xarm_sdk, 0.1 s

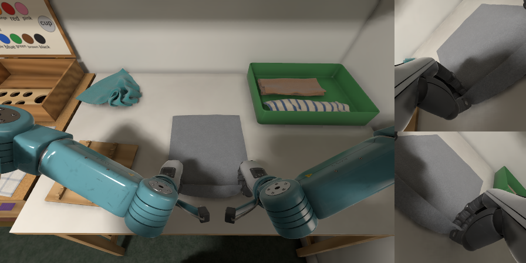R 370 -128 16, 3 1 -100, 100 0 3, 3, tips 16 41 122, 21 58 125, 4 59 124. L 371 57 16, 3 0 -100, -100 0 -3, 2, tips 16 -40 122, 21 -57 124, 4 -58 124. Base. Head 0 52. Camera 166 0 520, 62 0 -78, 0 -100 0
right.set_servo_cartesian([369.8, -127.6, 16.0, 178.3, -0.3, 90.0])
right.set_gripper_position(28)
right.move_thumb(16.0, 40.6, 122.5)
right.move_index(21.0, 58.5, 124.9)
right.move_middle(3.9, 59.1, 124.5)
left.set_servo_cartesian([371.0, 56.9, 16.1, -178.3, -0.1, -90.2])
left.set_gripper_position(20)
left.move_thumb(16.4, -40.1, 122.4)
left.move_index(20.5, -56.9, 124.3)
left.move_middle(4.1, -57.8, 124.3)
base.move(0.0, 0.0, 0.0)
head.move(0.0, 51.6)

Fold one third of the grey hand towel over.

right.set_servo_cartesian([371.3, -128.7, 22.2, 180.1, 0.2, 89.7])
right.set_gripper_position(0)
right.move_thumb(18.4, 60.6, 113.4)
right.move_index(20.3, 42.7, 118.8)
right.move_middle(4.3, 52.7, 122.0)
left.set_servo_cartesian([372.1, 57.9, 22.3, -179.9, -0.1, -90.2])
left.set_gripper_position(0)
left.move_thumb(18.4, -59.4, 114.1)
left.move_index(20.0, -43.0, 118.3)
left.move_middle(4.4, -50.3, 121.1)
